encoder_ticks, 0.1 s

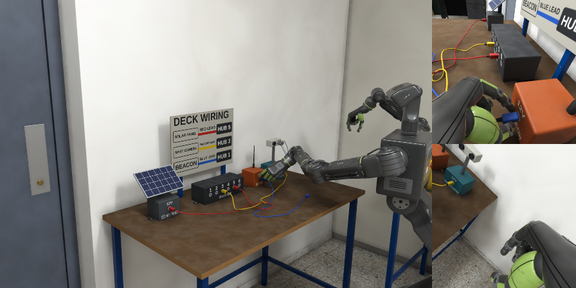R joints 143 88 -101 119 -87 95 -149, 360 -390 284, 0 1 -100, 100 0 0, 17, tips 15 24 124, 15 70 126, 6 44 74, -10 40 66, -21 39 60. L joints 70 -6 -68 50 7 -97 145, 682 44 50, 64 -5 -77, -9 -100 0, 4, tips 15 -34 124, 28 -60 126, 7 -45 63, -10 -43 56, -22 -42 51. Torso joints 345. Base. Camera -268 1787 692, 57 -79 -23, -81 -59 0
3675,3053,904,3399,1063,3123,348,17,15,24,124,15,70,126,6,44,74,-10,40,66,-21,39,60,2840,1983,1272,2617,2126,949,3694,4,15,-34,124,28,-60,126,7,-45,63,-10,-43,56,-22,-42,51,345,0,0,2048

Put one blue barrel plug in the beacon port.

3675,3053,904,3399,1063,3123,348,17,15,25,125,15,70,126,6,44,74,-10,40,66,-22,39,60,2840,1983,1272,2617,2125,949,3693,14,15,-26,124,23,-69,126,7,-44,68,-10,-41,60,-22,-41,54,345,0,0,2048
